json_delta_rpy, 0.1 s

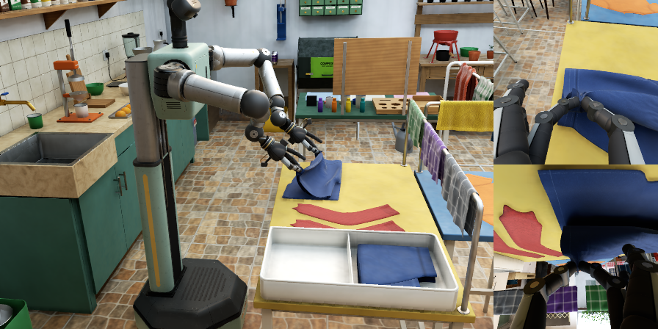R 538 -89 122, 76 0 -65, 0 100 0, 0, tips 0 -7 143, 23 78 145, 0 11 145, -23 77 145. L 604 230 86, 76 1 -65, 1 -100 -1, 0, tips 0 17 144, 23 -78 145, 0 0 145, -23 -87 141. Base. Camera 637 -1884 869, -16 91 -37, 99 16 -4

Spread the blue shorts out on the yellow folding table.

{"right": {"position": {"x": -6.0, "y": 0.6, "z": -8.1}, "rotation": {"roll": 0.1, "pitch": -2.0, "yaw": 0.1}}, "left": {"position": {"x": -3.0, "y": 0.3, "z": -4.0}, "rotation": {"roll": -0.2, "pitch": -2.0, "yaw": 0.1}}}
